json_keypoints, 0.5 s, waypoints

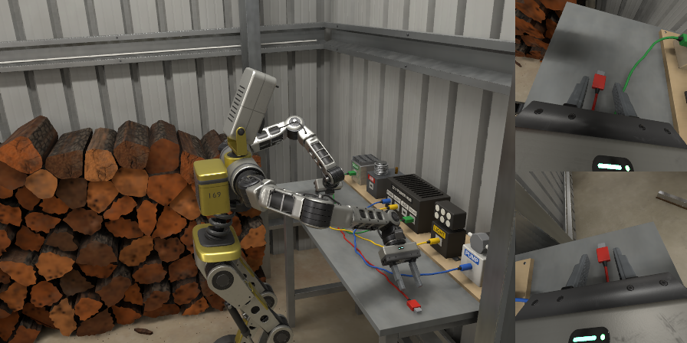R 431 -584 62, -2 -76 -65, -100 3 0, 44. L 441 164 61, 4 76 -65, 100 -5 0, 44. Base. Camera -247 -1633 882, 20 91 -35, 97 -23 -5
{"right": {"points": [433.5, -492.0, 139.2, 463.2, -584.5, 61.8, 399.2, -582.8, 61.7]}, "left": {"points": [436.9, 72.3, 139.1, 473.2, 162.1, 61.4, 409.3, 165.2, 61.5]}, "base": [0.0, 0.0, 0.000]}

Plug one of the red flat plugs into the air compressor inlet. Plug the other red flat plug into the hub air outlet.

{"right": {"points": [433.3, -513.0, 94.4, 463.2, -605.3, 16.9, 399.1, -603.8, 16.9]}, "left": {"points": [435.6, 96.7, 95.2, 473.5, 185.8, 17.5, 409.6, 190.1, 17.6]}, "base": [-0.1, 0.0, 0.000]}
